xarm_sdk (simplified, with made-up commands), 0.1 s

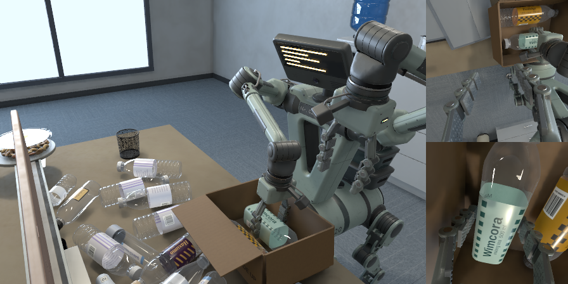R 481 220 793, 0 -13 -99, 100 -4 1, 69. L 499 423 1070, -8 -16 -98, 9 -98 16, 62. Camera 979 773 1388, -46 -78 -43, -86 50 0
right.set_servo_cartesian([481.4, 219.5, 793.4, 179.6, 7.3, 87.4])
right.set_gripper_position(502)
left.set_servo_cartesian([499.2, 423.4, 1070.4, 170.9, 5.2, 4.2])
left.set_gripper_position(456)

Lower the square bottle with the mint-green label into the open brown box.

right.set_servo_cartesian([481.4, 219.5, 802.4, 179.6, 7.3, 87.4])
left.set_servo_cartesian([499.2, 423.4, 1070.3, 170.9, 5.2, 4.3])
